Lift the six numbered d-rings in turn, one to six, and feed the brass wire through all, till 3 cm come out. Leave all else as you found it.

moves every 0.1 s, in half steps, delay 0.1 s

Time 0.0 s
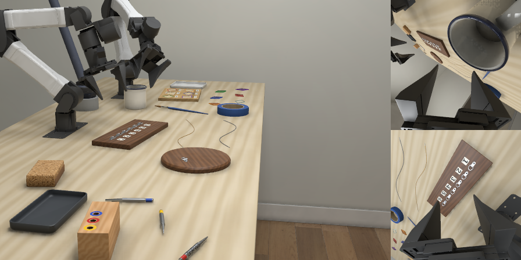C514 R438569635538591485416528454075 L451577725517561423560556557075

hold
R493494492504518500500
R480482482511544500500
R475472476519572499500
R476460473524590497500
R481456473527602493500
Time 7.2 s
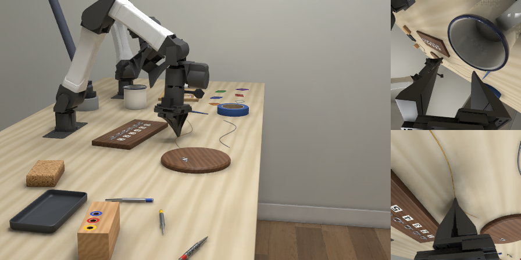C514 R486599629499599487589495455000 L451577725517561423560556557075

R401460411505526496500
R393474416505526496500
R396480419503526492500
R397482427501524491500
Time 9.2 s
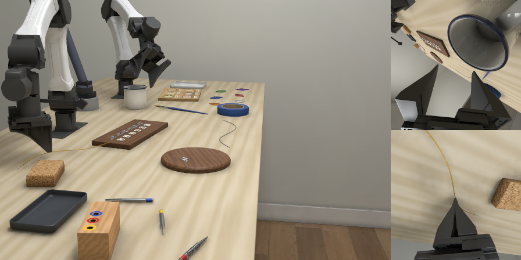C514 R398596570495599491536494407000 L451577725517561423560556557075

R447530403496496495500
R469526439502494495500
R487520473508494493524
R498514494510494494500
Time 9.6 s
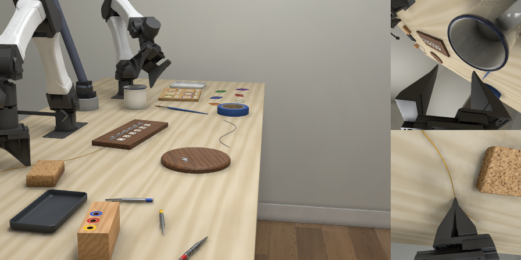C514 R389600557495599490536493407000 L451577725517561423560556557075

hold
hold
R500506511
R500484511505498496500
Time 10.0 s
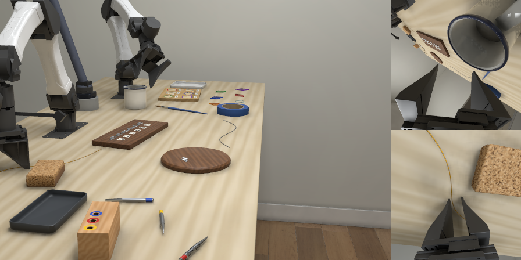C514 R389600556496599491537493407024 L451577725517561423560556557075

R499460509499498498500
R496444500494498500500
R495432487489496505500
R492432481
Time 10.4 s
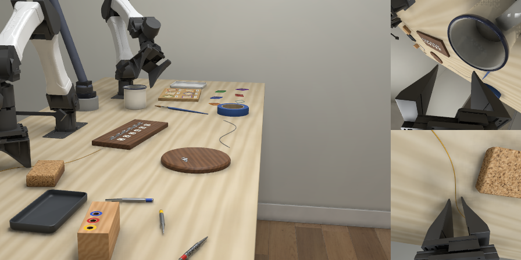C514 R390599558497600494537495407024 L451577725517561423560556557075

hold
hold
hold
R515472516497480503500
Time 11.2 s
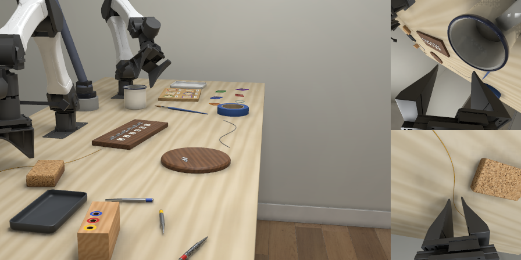C514 R393593557496599489547492412024 L451577725517561423560556557075

R599484548486432512500
R589500548487442510500
R573510548491452510500
R551512535494466507500
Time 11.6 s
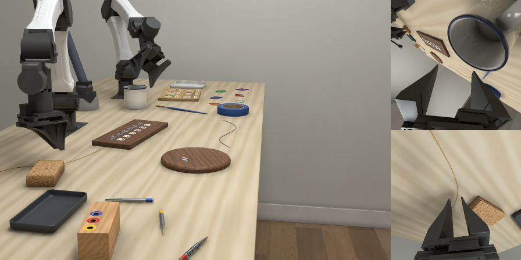C514 R409591566498599485573491432024 L451577725517561423560556557075

R530508520494478507500
R513500505
hold
hold
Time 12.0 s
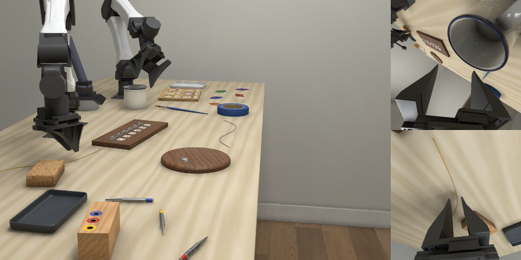C514 R417594571499599486582493443024 L451577725517561423560556557075

hold
R490514491495506504500
R486536486499516503500
R483548485502518504500
R487554488
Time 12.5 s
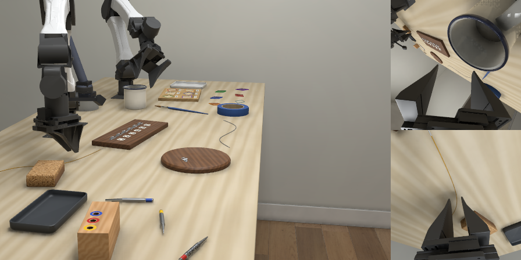C514 R416594571498599485582493443024 L451577725517561423560556557075

R489556494504514500500
R495550498504510498500
R500546504504506498500
R503542507504504500500
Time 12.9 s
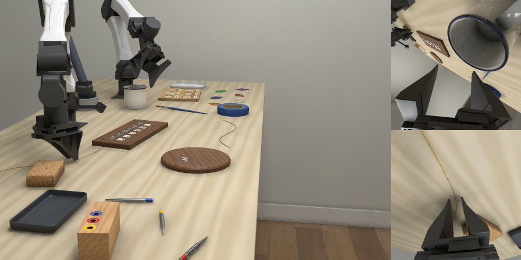C514 R416600570498599486578493438024 L451577725517561423560556557075

R506538509504502500500
R503538507504502500476
hold
hold
hold
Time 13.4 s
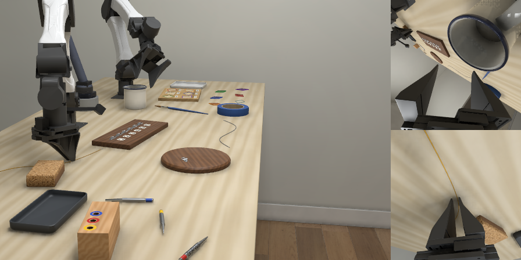C514 R415601571497599487578495438014 L451577725517561423560556557075

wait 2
R519514510510498487500
R517492526522494480500
R518480527528494473500
R517470526533494469500
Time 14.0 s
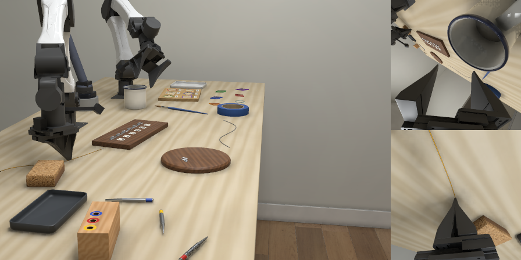C514 R414601572497600491578497437000 L451577725517561423560556557075

R510466509528496473500
R505464496520498479500
R516458508508492484500
R534450530499486487500
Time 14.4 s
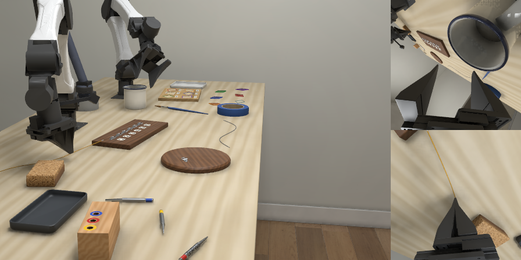C514 R415596572507600500578495437000 L451577725517561423560556557075

R551458542494484490500
R560464542488486492500
R557478550489488494500
R543496547492492497500
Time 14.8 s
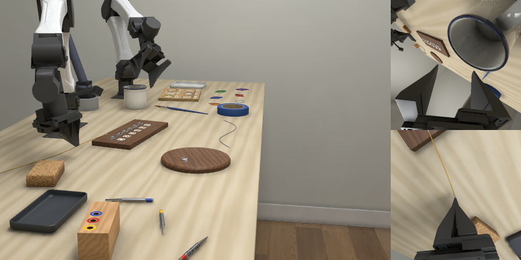C514 R420592576510600499582492443000 L451577725517561423560556557075

R524506538496498500500
R514506524496500502500
R508500510
hold
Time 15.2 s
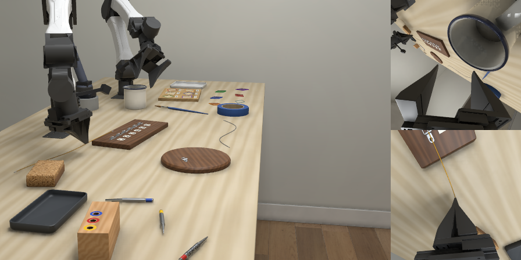C514 R424593583509600501584493446000 L451577725517561423560556557075

R503494497
hold
R501496497492500501500
R498514494495494504500
R495530493499490507500
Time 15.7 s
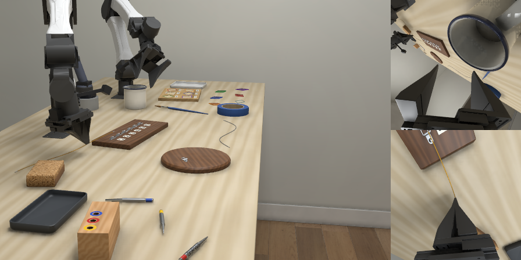C514 R424593583509600500584492446000 L451577725517561423560556557075

R494540491497488508500
R496544491495488509500
R499534492490494508500
R500520496486498508500
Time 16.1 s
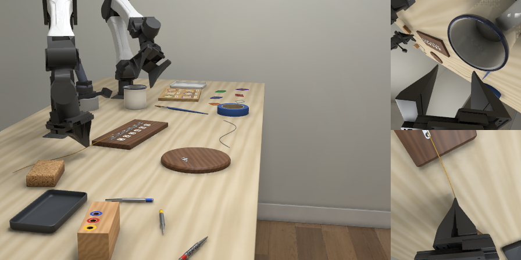C514 R424596582508600499585492448000 L451577725517561423560556557075

R500514500486500508500
R499510503
R500504500
R498498496
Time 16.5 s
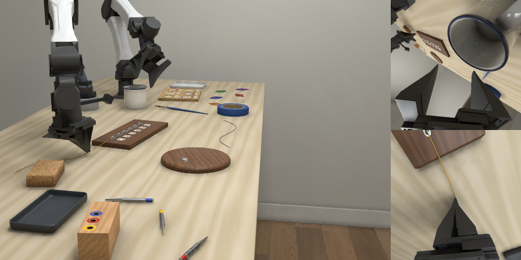C514 R424599583506600497586493450000 L451577725517561423560556557075

R500496494
hold
hold
hold
R498494496493502503520
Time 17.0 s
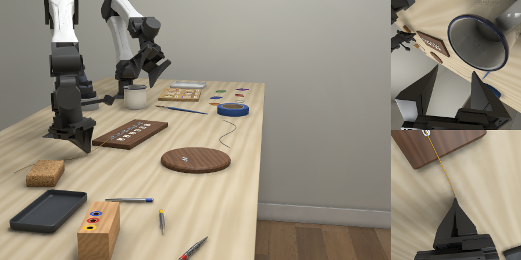C514 R424600583506600496586493449000 L451577725517561423560556557075

hold
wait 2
R498488501496500502500
R497476510500500500500
R489462511502494504500
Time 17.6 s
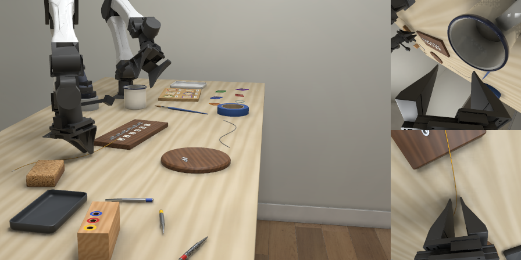C514 R424600583505600495586493449020 L451577725517561423560556557075

R476450505497486510500
R476440503492466518503
R484438504486444523500
R493442520484422530500
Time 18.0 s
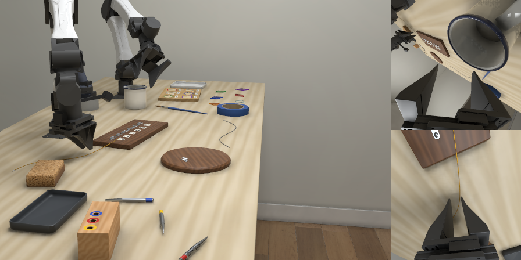C514 R423596585503600497589496454023 L451577725517561423560556557075

R500454543488404533500
R501460556489396537504
R499462556488394539500
R498466559486394540500
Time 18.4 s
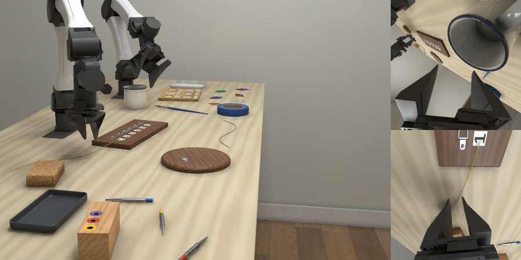C514 R426591589494599489600505493027 L451577725517561423560556557075

R495470562487394542500
R500474558484396541500
R511476547478396537500
R520482548475398534503
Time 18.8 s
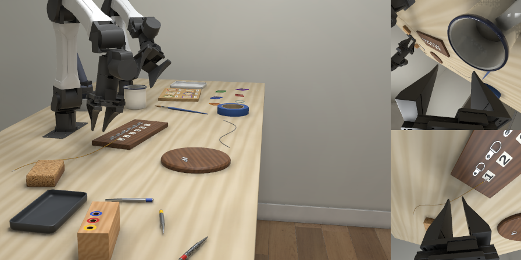C514 R430588599487597478589521540027 L451577725517561423560556557075

R528488553475398529500
R530496553477408524500
R530502548480420519500
R520512537485438517500
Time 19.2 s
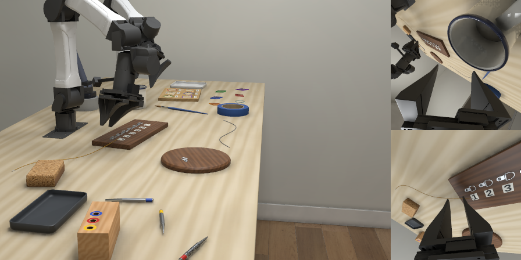C514 R435587610489593465557535575030 L451577725517561423560556557075

R509520527490456517500
R499522513493472514500
hold
hold
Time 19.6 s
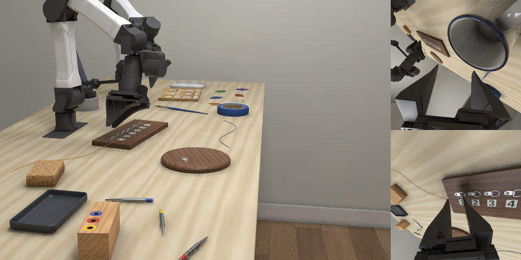C514 R437589615491591460536540584030 L451577725517561423560556557075

hold
R498506494
R503502486
R516496470494496500500
R526494453493496499500
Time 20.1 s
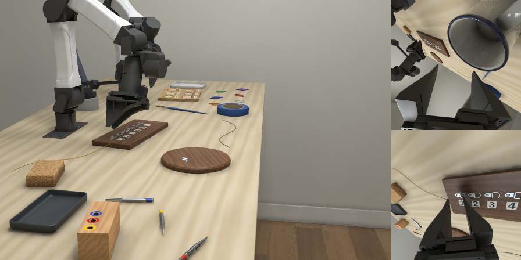C514 R437590615491591460535541584030 L451577725517561423560556557075

R535494438
R544494428490498496500
R546496427
R545504434
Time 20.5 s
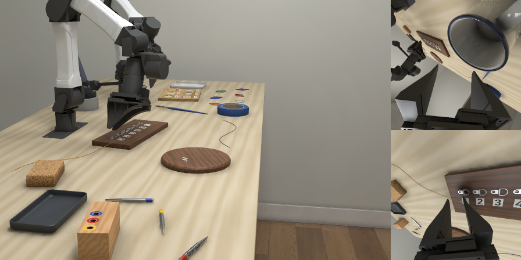C514 R439590610491591459535541584030 L451577725517561423560556557075

R541510442494498496500
R531520453497498497500
R515532468500498500500
R503536481503498503500
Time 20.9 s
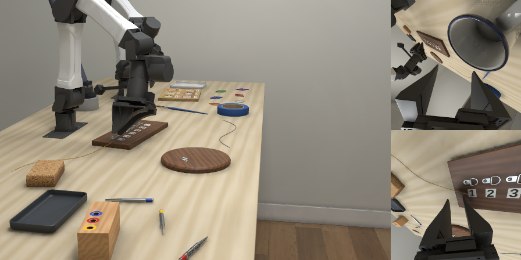C514 R443592603491590458535542584030 L451577725517561423560556557075

R497538493506498504500
R493530503504496500500
R489518509505496496500
R484510513504496494500
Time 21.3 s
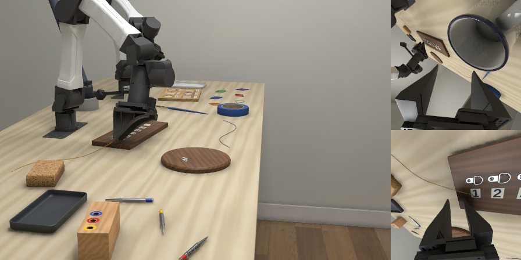C514 R443595601491590458534542584030 L451577725517561423560556557075

R478504515
R471506518
R464508519506500498500
R464508519
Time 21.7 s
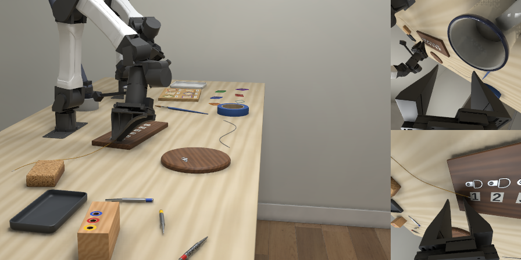C514 R442595602493590458534542584030 L451577725517561423560556557075

R466510518
R467508515506500504500
R467506514505500507500
R473506513505500511500
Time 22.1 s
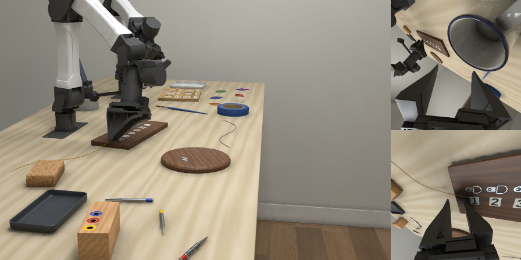C514 R439595603494590457535542584030 L451577725517561423560556557075

R483508516507500512500
R492508516
R497506514
hold
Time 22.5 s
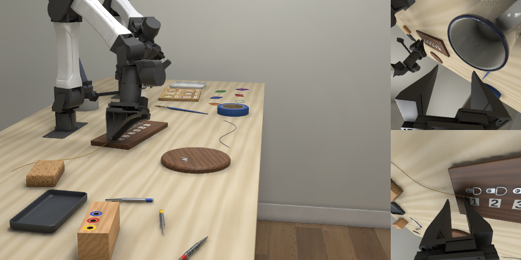C514 R439595604494590458535542584030 L451577725517561423560556557075

R499504509
R497504510
hold
hold
R492498501501506508500
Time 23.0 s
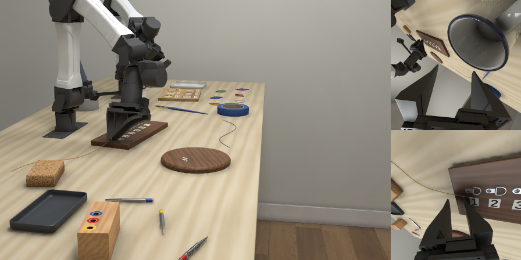C514 R439595604492591458533542584030 L451577725517561423560556557075

R485494495498508512500
R472492496497510510500
R459490499497510508500
R454490504497506508500
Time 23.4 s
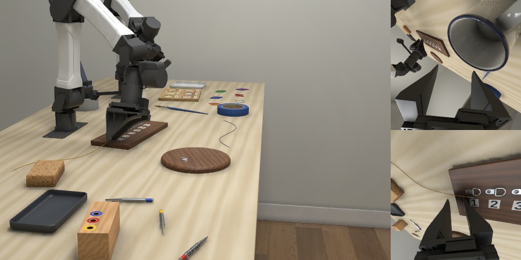C514 R438595604489591459534542584030 L451577725517561423560556557075

R452492504497502508500
R459494510499500507500
R470498510502498504500
hold
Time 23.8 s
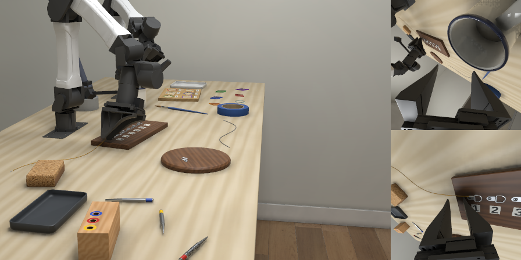C514 R434595605488590459535543583030 L451577725517561423560556557075

R483498507
R500498504
R513498505503500503500
R517494504
R516486502
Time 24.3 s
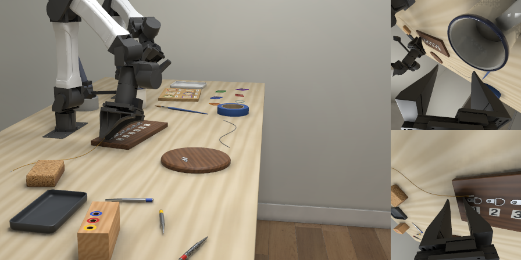C514 R433595605487590459534542584030 L451577725517561423560556557075

R513470501497506499500
R505458507492510497500
R497464525
R492474544493508499500
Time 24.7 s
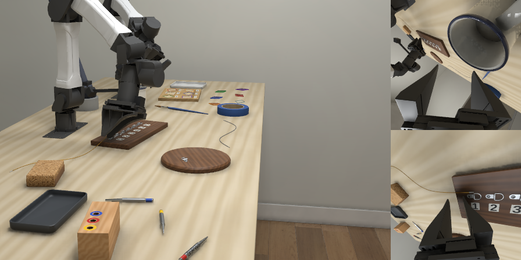C514 R435593606487591460535542584030 L451577725517561423560556557075

R501482556492502497500
R510496556492498497500
R507516545494498502500
R502530527
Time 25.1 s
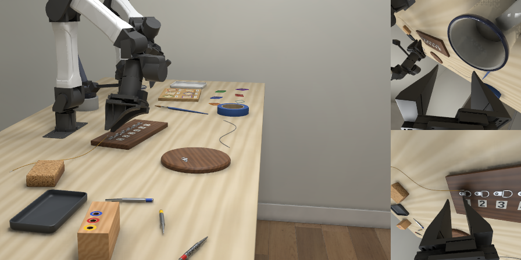C514 R437591611489590458536543583030 L451577725517561423560556557075

R496528510
R493524503496504506500
hold
hold
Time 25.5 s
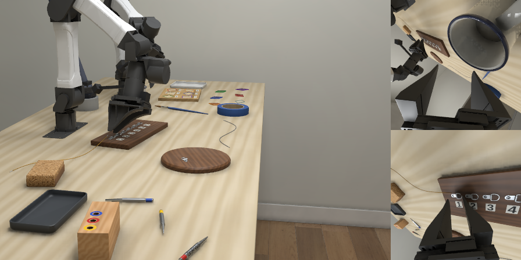C514 R438593616489590458534543583030 L451577725517561423560556557075

R491500495503496501500
R484494492508492499500
R477490481509490494500
R474490474506490489500
